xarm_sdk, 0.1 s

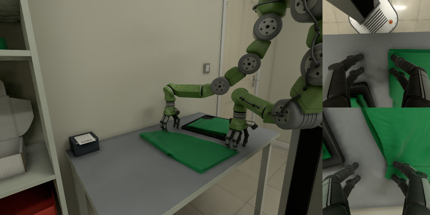R 560 -318 821, 1 1 -100, 68 73 1, 79, tips 18 -48 147, 18 47 147, -18 46 147, -18 -48 147. L 182 -127 819, 1 0 -100, 68 73 1, 61, tips 18 40 147, 18 -37 146, -18 -37 146, -18 42 146. Base. Camera 396 747 1232, 20 -95 -24, -98 -20 -2
right.set_servo_cartesian([560.4, -317.7, 821.4, 179.5, 0.0, 137.0])
right.set_gripper_position(532)
right.move_thumb(18.3, -48.2, 146.6)
right.move_index(18.4, 46.7, 147.1)
right.move_middle(-18.4, 46.0, 147.1)
right.move_ring(-18.4, -48.3, 146.8)
left.set_servo_cartesian([182.3, -127.1, 818.7, 179.6, 0.1, 136.8])
left.set_gripper_position(412)
left.move_thumb(18.4, 40.3, 146.7)
left.move_index(18.4, -36.8, 146.4)
left.move_middle(-18.4, -37.3, 146.5)
left.move_ring(-18.4, 42.4, 146.2)
base.move(0.0, 0.0, 0.0)

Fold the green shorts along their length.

right.set_servo_cartesian([560.2, -318.6, 838.3, 179.9, 0.0, 136.9])
right.set_gripper_position(525)
right.move_thumb(18.3, -48.8, 146.6)
right.move_index(18.4, 46.2, 147.2)
right.move_middle(-18.4, 43.5, 146.9)
right.move_ring(-18.4, -48.0, 146.2)
left.set_servo_cartesian([184.8, -127.0, 834.7, 180.0, 0.2, 136.9])
left.set_gripper_position(402)
left.move_thumb(18.4, 38.8, 146.7)
left.move_index(18.4, -37.1, 146.4)
left.move_middle(-18.4, -37.0, 146.6)
left.move_ring(-18.4, 40.4, 146.3)
base.move(0.0, -0.1, 0.0)
